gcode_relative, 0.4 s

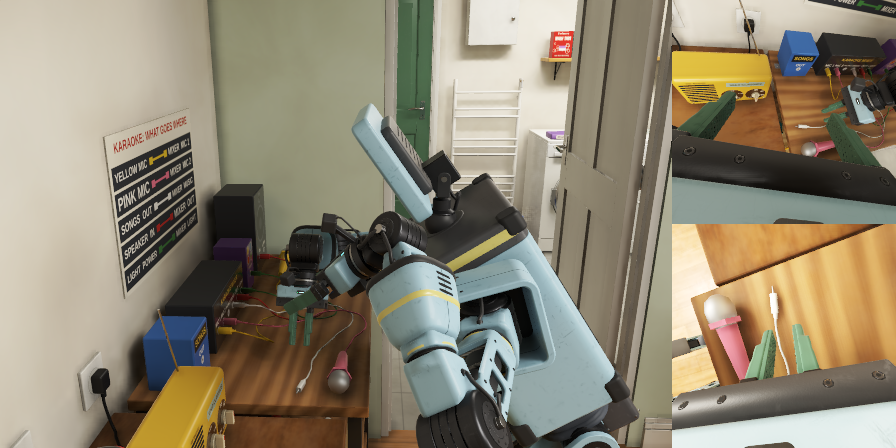R 454 43 87, 4 44 -90, 100 -10 0, 22. L 401 274 310, 73 -34 -59, -36 -93 9, 110. Base. Camera 279 1220 725, 7 -95 -29, -100 -7 -1

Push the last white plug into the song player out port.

T1 G91 G1 X-5.9 Y14.4 Z-8.5 A-0.2 B0.0 C3.3 S21.7
